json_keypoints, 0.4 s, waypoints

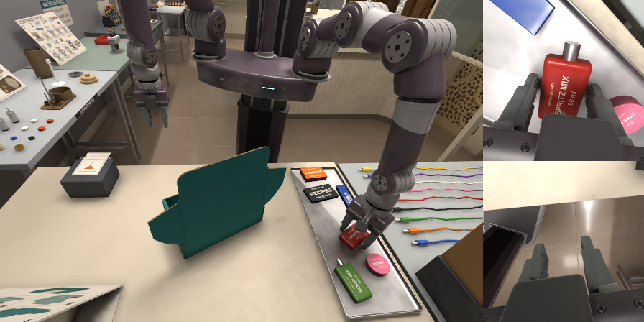R 315 -261 174, -1 0 -100, 50 -86 0, 42. L 396 434 19, 0 1 -100, 58 81 1, 61. Base. Camera 857 212 581, -74 -22 -64, -33 94 6
{"right": {"points": [316.5, -260.8, 294.1, 299.8, -234.0, 174.1, 331.1, -288.0, 174.0]}, "left": {"points": [395.5, 433.3, 139.2, 419.5, 467.0, 19.5, 372.6, 401.0, 18.8]}, "base": [0.0, 0.0, 0.000]}

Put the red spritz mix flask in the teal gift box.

{"right": {"points": [316.5, -260.6, 294.1, 299.8, -234.0, 174.1, 331.1, -288.0, 174.0]}, "left": {"points": [395.4, 433.1, 141.5, 412.9, 457.8, 21.7, 378.5, 409.6, 21.4]}, "base": [0.0, 0.1, 0.000]}
